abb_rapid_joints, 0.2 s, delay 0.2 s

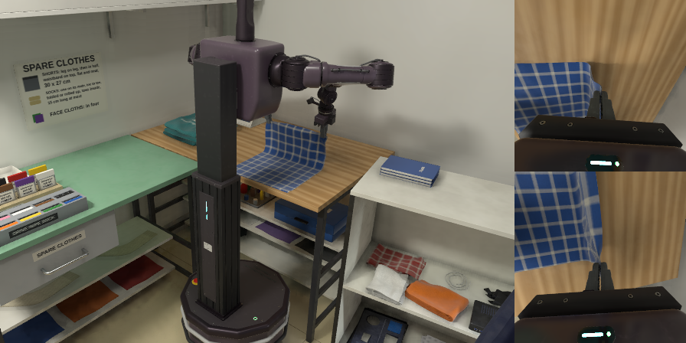R joints 90 51 -106 119 -63 -17 64, 440 -145 970, 23 14 -96, 97 0 24, 3. L joints 73 57 -87 122 -71 -23 59, 425 160 969, 24 -14 -96, 97 0 24, 2. Torso joints 820. Base. Camera -1178 -1075 1661, 70 57 -43, 64 -77 2
T_ROB_R: MoveAbsJ [90.5,50.6,-106.5,119.4,-62.6,-17.1,63.9], vmax, fine, tool0;
T_ROB_R: g_MoveTo 2.9;
T_ROB_L: MoveAbsJ [72.9,56.6,-86.9,122.2,-70.9,-22.9,59.3], vmax, fine, tool0;
T_ROB_L: g_MoveTo 2.5;
Set_torso [820.4];
Set_base [0.0,0.0,0.0];

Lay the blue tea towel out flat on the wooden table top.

T_ROB_R: MoveAbsJ [90.6,51.3,-106.5,121.1,-62.7,-18.3,64.5], vmax, fine, tool0;
T_ROB_R: g_MoveTo 5.9;
T_ROB_L: MoveAbsJ [72.9,57.1,-86.8,123.6,-71.1,-23.4,60.0], vmax, fine, tool0;
T_ROB_L: g_MoveTo 0.0;
Set_base [-19.3,-0.5,0.0];
